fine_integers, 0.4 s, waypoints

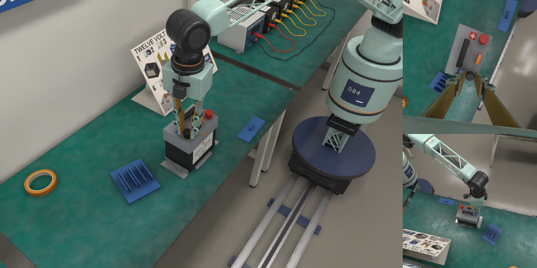R 1000 -366 199, 0 0 -100, -20 98 0, 33. Base. Camera 1580 75 932, -58 -38 -72, -58 81 3
99951,-36566,19908,3181,-31249,-13,3253,0,0,0

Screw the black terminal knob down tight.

99943,-36561,19928,13354,-28435,-4,4088,11,-1,0
